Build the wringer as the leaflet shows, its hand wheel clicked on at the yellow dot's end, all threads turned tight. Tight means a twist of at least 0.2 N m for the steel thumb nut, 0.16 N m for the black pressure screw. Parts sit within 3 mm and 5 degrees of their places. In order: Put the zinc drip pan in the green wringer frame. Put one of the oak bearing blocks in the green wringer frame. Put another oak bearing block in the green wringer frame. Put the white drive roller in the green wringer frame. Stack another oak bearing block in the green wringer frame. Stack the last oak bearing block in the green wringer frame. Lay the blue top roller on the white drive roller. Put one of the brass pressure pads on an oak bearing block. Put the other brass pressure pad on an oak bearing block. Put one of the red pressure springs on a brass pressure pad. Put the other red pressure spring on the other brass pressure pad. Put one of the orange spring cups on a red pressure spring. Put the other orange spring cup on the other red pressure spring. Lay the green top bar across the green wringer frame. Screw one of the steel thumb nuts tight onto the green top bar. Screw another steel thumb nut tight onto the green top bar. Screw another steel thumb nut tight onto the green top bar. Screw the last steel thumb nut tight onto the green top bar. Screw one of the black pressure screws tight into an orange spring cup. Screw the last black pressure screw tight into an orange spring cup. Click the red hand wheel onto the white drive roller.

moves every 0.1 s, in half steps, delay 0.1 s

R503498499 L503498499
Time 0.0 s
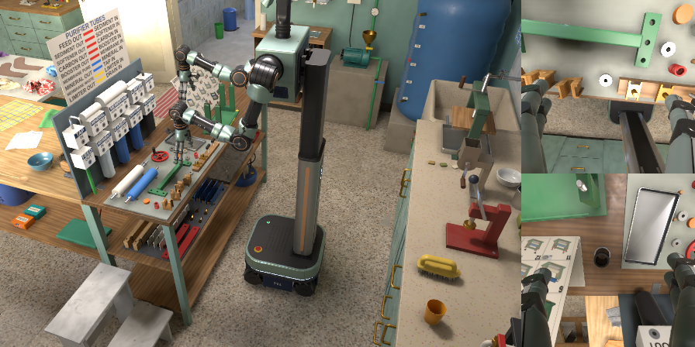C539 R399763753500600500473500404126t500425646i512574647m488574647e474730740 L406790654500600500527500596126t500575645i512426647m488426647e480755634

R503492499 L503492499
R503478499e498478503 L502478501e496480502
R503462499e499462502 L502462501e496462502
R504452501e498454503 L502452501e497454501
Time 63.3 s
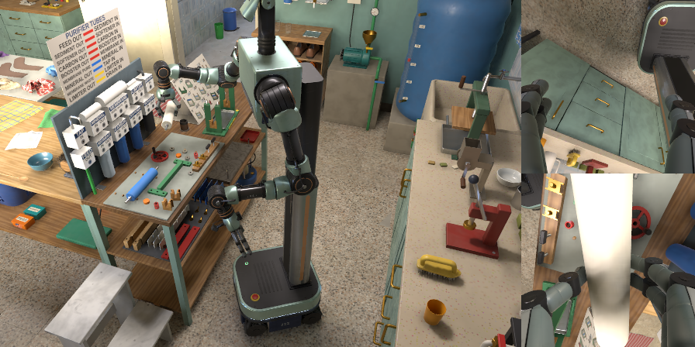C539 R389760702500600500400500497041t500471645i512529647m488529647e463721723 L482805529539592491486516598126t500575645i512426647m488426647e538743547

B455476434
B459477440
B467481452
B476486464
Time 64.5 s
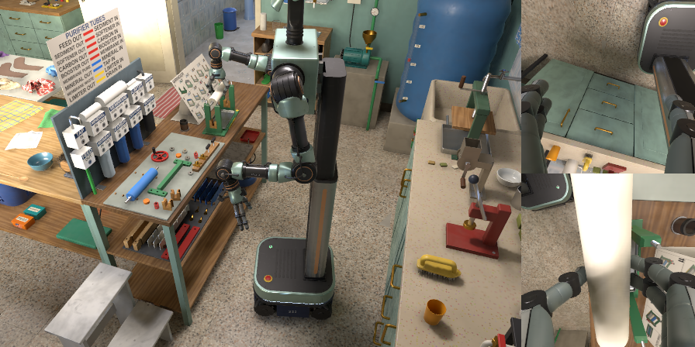C539 R442760752500600500403500525041t500471645i512529647m488529647e520721752 L484806560535592481513516598126t500575645i512426647m488426647e543743563

hold
hold
hold
R514496490
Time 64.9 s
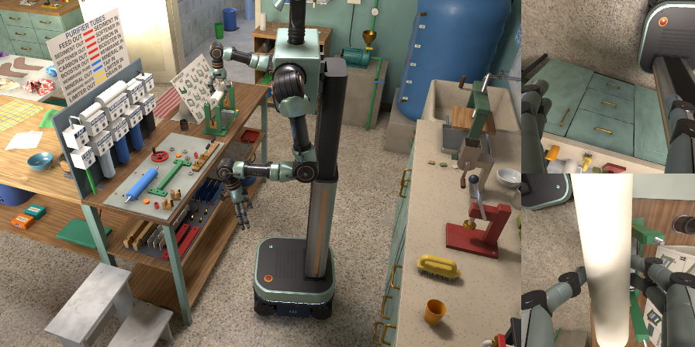C539 R443760753500600500403500525041t500471645i512529647m488529647e520721752 L485806561535592480513516598126t500575645i512426647m488426647e543743563

R531500482
R547506473
R555508467
R552508465
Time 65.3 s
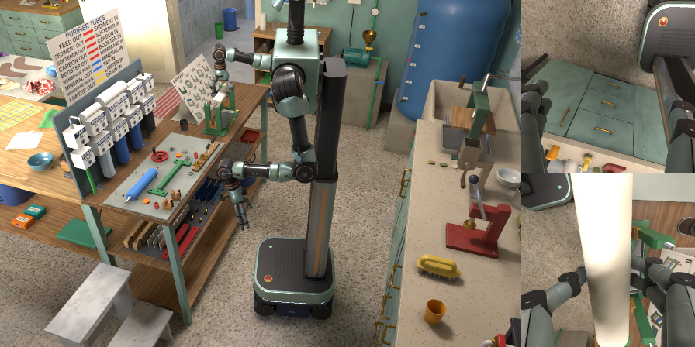C539 R448761750500600500403500525041t500471645i512529647m488529647e526720755 L485806561535592480513516598126t500575645i512426647m488426647e543743563

R545506468
R532502478
R520500484498502499500
hold
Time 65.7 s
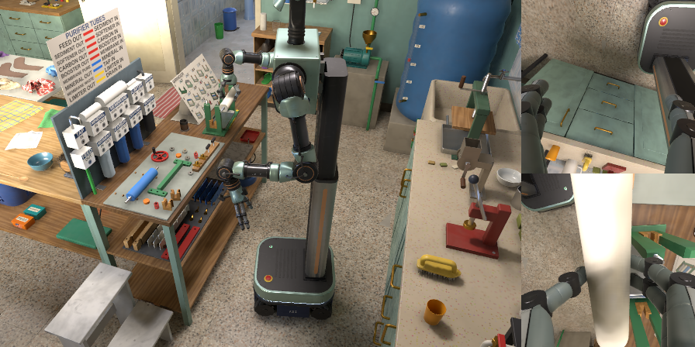C539 R457764744500600500403499525041t500471645i512529647m488529647e535716758 L485806561535592480513516598126t500575645i512426647m488426647e543743563

hold
hold
hold
R504492498
R507492497
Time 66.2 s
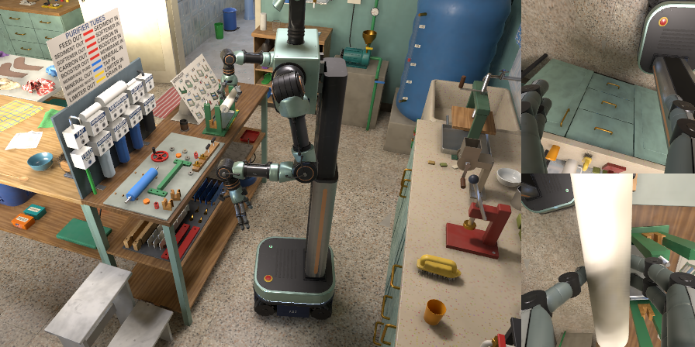C539 R458765743500600500403500526041t500471645i512529647m488529647e535716759 L485806561535592480513516598126t500575645i512426647m488426647e543743563

hold
hold
R502492497
hold
R500492500
